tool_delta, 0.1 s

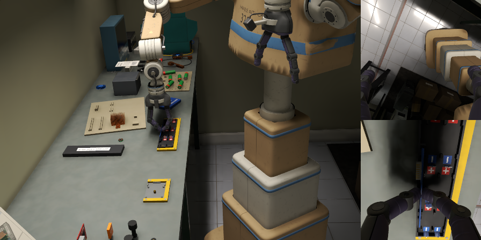R -125 701 1296, 2 100 -1, 100 -2 -7, 0, tips 0 -6 145, 0 6 146. L 210 356 929, 0 100 0, -44 0 90, 126, tips 0 75 146, 0 -74 147. Base. Camera 730, -4 46 89, 100 8 0

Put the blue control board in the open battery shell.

R501500502499498500500t500513493i500480488 L500500500500500500500 B500500500
